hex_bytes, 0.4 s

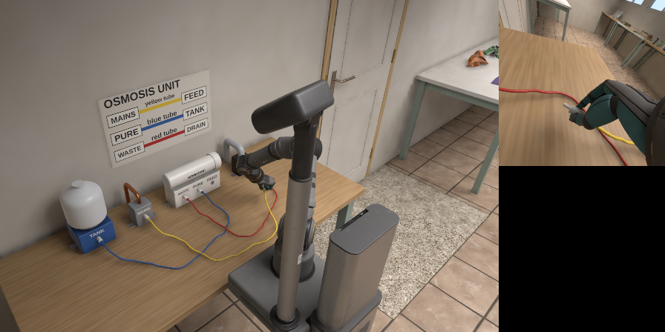R 81 1007 1310, -11 93 36, 99 10 6, 3, tips 14 28 104, 13 50 105, 5 38 53. Base. Camera 1074, 1 56 83, 100 -2 0

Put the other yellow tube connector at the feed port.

8854108C79D078F4EAFFF7F180A803800800800800800800800800800
